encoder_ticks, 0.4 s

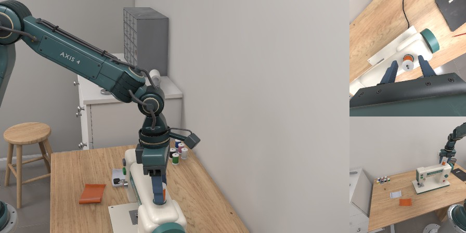R joints 62 18 106 1 50 4, 207 -390 290, 4 -10 -99, -92 -40 0, 54. Camera -417 -744 784, 81 42 -40, 47 -88 3
2749,2257,3252,2058,2615,2093,54

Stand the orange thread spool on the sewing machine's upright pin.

2749,2204,3150,2063,2770,2088,54
